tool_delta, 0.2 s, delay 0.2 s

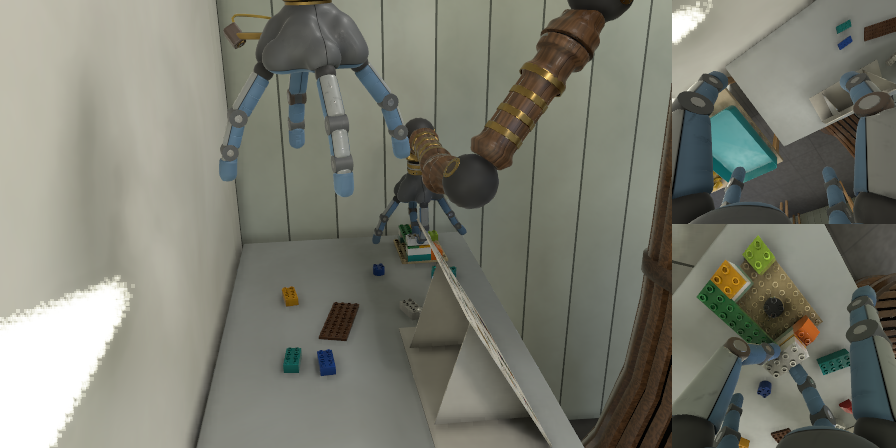R 192 693 1651, 0 100 1, 13 1 -99, 25, tips 0 -21 178, 124 0 174, 1 24 177, -115 0 177. L -33 218 782, 0 100 0, -29 0 96, 195, tips 0 110 179, 110 0 179, 0 -110 179, -110 0 179. Camera 769, -2 37 93, 100 5 0

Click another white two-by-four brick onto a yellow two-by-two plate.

R500501518500500500485t500519489i506500496m499473484r500500500 L500499500
